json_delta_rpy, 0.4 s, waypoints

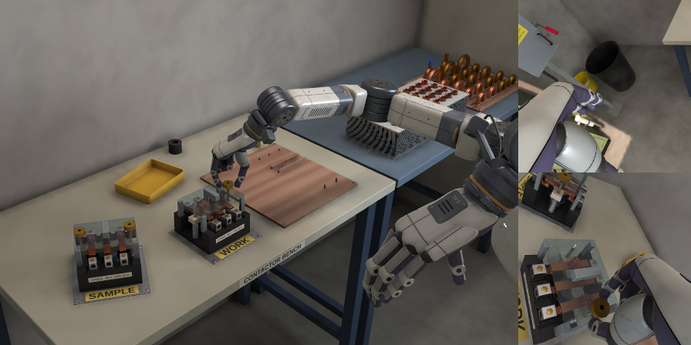R 675 -363 115, 2 1 -100, 99 -16 1, 15, tips 15 26 124, 16 68 125, 7 45 63, -10 43 56, -22 42 51. L 527 337 390, 0 0 -100, -100 0 0, 96, tips 15 12 123, 21 -106 124, 4 -106 125, -13 -107 122, -28 -104 102. Base. Camera 836 896 904, -16 -84 -51, -99 17 3

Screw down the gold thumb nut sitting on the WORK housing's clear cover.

{"right": {"position": {"x": 3.3, "y": 19.7, "z": 0.0}, "rotation": {"roll": 0.0, "pitch": 0.1, "yaw": 0.2}, "thumb": {"thumb_x": 0.2, "thumb_y": -0.3, "thumb_z": 0.0}, "index": {"index_x": -0.5, "index_y": 0.4, "index_z": 0.0}, "middle": {"middle_x": 0.0, "middle_y": -1.1, "middle_z": 10.9}, "ring": {"ring_x": 0.1, "ring_y": -2.5, "ring_z": 8.3}, "little": {"little_x": 0.2, "little_y": -2.5, "little_z": 6.6}}, "left": {"position": {"x": -0.3, "y": 0.3, "z": -0.3}}}
